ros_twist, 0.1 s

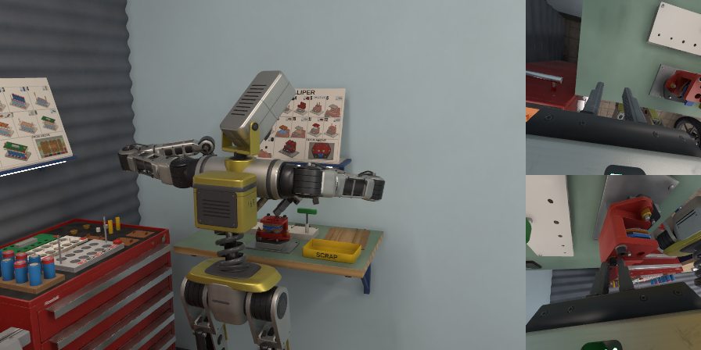R 366 14 124, -37 58 -73, -84 -54 0, 16. L 301 263 182, 14 0 -99, 4 -100 0, 35. Base. Camera -1371 -723 651, 89 41 -20, 41 -91 -1

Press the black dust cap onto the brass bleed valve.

right_twist: {linear: {x: -0.013, y: -0.030, z: 0.064}, angular: {x: -0.11, y: -0.08, z: 0.18}}
right_gripper: {position: 0.016}
left_twist: {linear: {x: 0.000, y: 0.000, z: 0.000}, angular: {x: 0.00, y: 0.00, z: 0.00}}
left_gripper: {position: 0.059}
cmd_vel: {linear: {x: 0.000, y: 0.000}, angular: {z: 0.00}}
